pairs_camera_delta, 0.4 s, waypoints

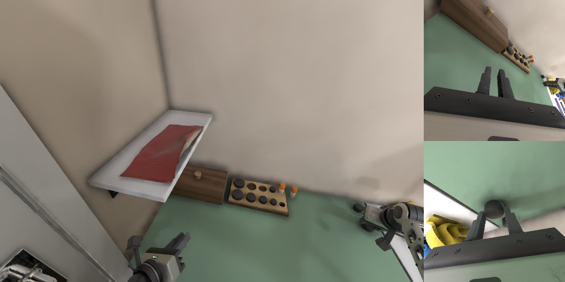R 582 304 592, 26 51 82, -83 -31 46, 39. L -86 295 495, 45 -15 88, 84 -27 -47, 15. Base. Head 0 34. Camera 615, 0 -83 -56

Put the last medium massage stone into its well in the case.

R: position x=-2 y=-20 z=-12 rotation rx=+0.0 ry=-0.6 rz=-0.4 grip=-5 | L: position x=+0 y=+0 z=+0 rotation rx=-0.1 ry=+0.0 rz=+0.1 | head pan=+0.2 tilt=+0.0
